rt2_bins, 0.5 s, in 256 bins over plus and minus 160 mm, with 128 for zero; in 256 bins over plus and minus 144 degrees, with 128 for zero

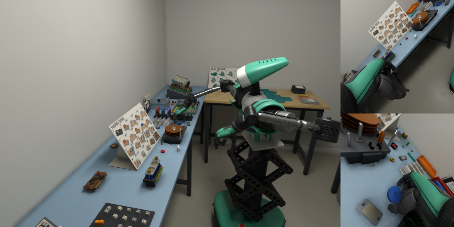R 500 -388 14, 0 1 -100, 97 26 1, 41, tips 15 8 124, 15 85 126, 6 43 75, -10 41 66, -21 39 60. L 330 399 221, -1 0 -100, -86 50 1, 38, tips 15 -10 125, 15 -83 126, 6 -43 74, -10 -40 66, -22 -39 59. Base. Camera 591 1297 762, -1 -93 -37, -100 2 -2

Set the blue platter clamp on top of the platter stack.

0 128 128 130 128 128 128 178 128 135 128 128 121 128 128 128 128 128 128 128 128 128 128 128 128 128 128 128 128 153 128 128 128 128 128 128 128 128 128 128 128 128 128 128 128 128 128 128
